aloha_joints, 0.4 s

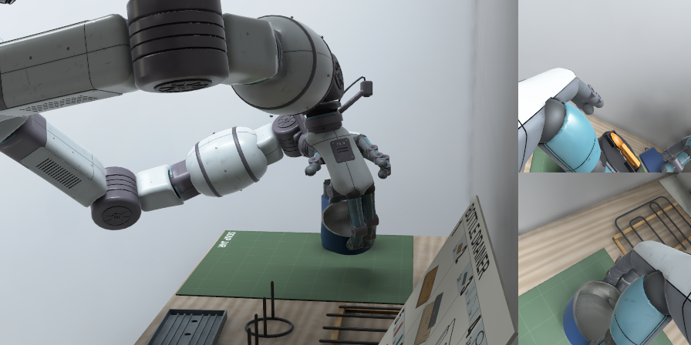R joints 136 36 -111 100 -93 82 -35, 773 -110 112, 6 44 -89, 20 -88 -42, 89, tips 21 2 153, 30 112 154, 6 111 154. L joints 67 31 -17 84 101 -61 21, 834 143 150, -21 -94 -27, -97 23 -6, 119, tips 22 14 152, 30 -130 153, 6 -130 155. Torso joints 400. Base. Camera 419 -1517 505, 14 97 -21, 99 -15 -2
[1.175, 0.549, -0.302, 1.471, 1.771, -1.068, 0.368, 1.00, 0.022, 0.014, 0.152, 0.030, -0.130, 0.153, 0.006, -0.130, 0.155, 2.377, 0.634, -1.934, 1.753, -1.616, 1.423, -0.610, 0.75, 0.021, 0.002, 0.153, 0.030, 0.112, 0.154, 0.006, 0.111, 0.154, 0.400, 0.000, 0.000, 0.000]

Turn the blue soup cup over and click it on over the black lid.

[1.194, 0.544, -0.297, 1.501, 1.768, -1.057, 0.421, 1.00, 0.022, 0.014, 0.152, 0.030, -0.130, 0.154, 0.006, -0.130, 0.155, 2.315, 0.751, -1.817, 1.782, -1.548, 1.226, -0.641, 0.62, 0.022, 0.020, 0.154, 0.030, 0.099, 0.155, 0.006, 0.105, 0.153, 0.400, 0.000, 0.000, 0.000]
